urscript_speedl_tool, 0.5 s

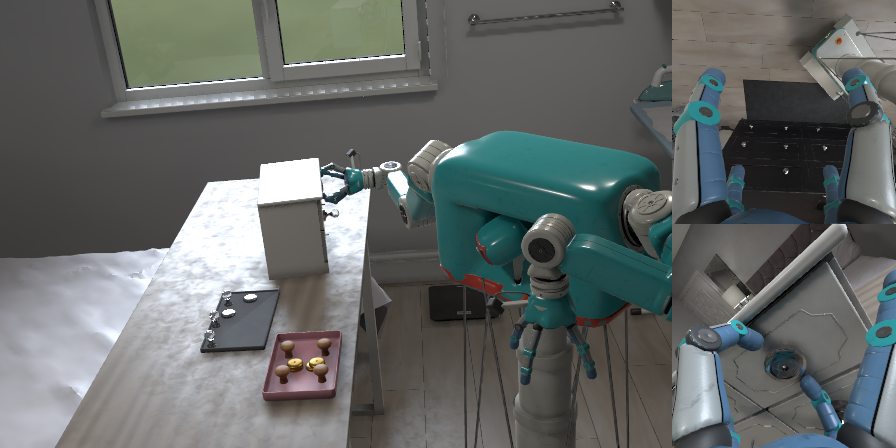R -141 887 2258, -99 -1 -12, -2 100 9, 51, tips 0 -33 113, 96 0 108, 0 32 113, -95 0 110. L 273 791 1140, 2 100 -1, -69 2 73, 126, tips 0 73 123, 73 0 123, 0 -73 123, -73 0 123. Base. Camera 1065, -4 41 91, 99 11 0

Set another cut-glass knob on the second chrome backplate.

speedl(in_tool([-0.004, -0.001, -0.089, -0.01, 0.07, 0.00]), a=5) # right
rq_move(150) # right
set_thumb([0.000, 0.003, 0.000]) # right
set_index([0.000, 0.000, 0.000]) # right
set_middle([0.000, 0.000, 0.000]) # right
set_ring([0.000, 0.000, 0.000]) # right
speedl(in_tool([0.000, 0.000, 0.000, 0.00, 0.00, 0.00]), a=5) # left
rq_move(0) # left
set_thumb([0.000, 0.000, 0.000]) # left
set_index([0.000, 0.000, 0.000]) # left
set_middle([0.000, 0.000, 0.000]) # left
set_ring([0.000, 0.000, 0.000]) # left
set_base([0.000, 0.000, 0.000])
